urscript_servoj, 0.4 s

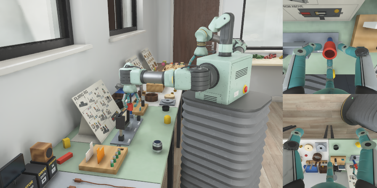R joints 114 71 -86 119 -124 139 88, 367 -370 318, 0 0 -100, 0 100 0, 142, tips 0 -82 147, 71 41 147, -71 41 147. L joints 87 19 -93 71 -125 103 -11, 599 115 119, 1 2 -100, 86 -50 0, 50, tips 0 33 146, 28 -17 146, -28 -17 147. Torso joints 433. Base. Camera -498 1171 670, 65 -70 -30, -73 -68 -2
servoj([1.9811, 1.2436, -1.5094, 2.0686, -2.1571, 2.4196, 1.5303]) # right
rq_move(0) # right
set_thumb([0.000, -0.082, 0.147]) # right
set_index([0.071, 0.041, 0.147]) # right
set_middle([-0.071, 0.041, 0.147]) # right
servoj([1.5254, 0.3397, -1.6261, 1.2355, -2.1748, 1.7992, -0.1884]) # left
rq_move(166) # left
set_thumb([0.000, 0.033, 0.146]) # left
set_index([0.028, -0.017, 0.146]) # left
set_middle([-0.028, -0.017, 0.147]) # left
set_torso([0.433])
set_base([0.000, 0.000, 0.0000])

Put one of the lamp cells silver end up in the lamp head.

servoj([1.5686, 0.3460, -1.6278, 1.2544, -2.1583, 1.8345, -0.1993]) # left
rq_move(165) # left
set_thumb([0.000, 0.032, 0.146]) # left
set_index([0.028, -0.016, 0.146]) # left
set_middle([-0.029, -0.017, 0.147]) # left
set_base([0.000, 0.000, -0.0003])
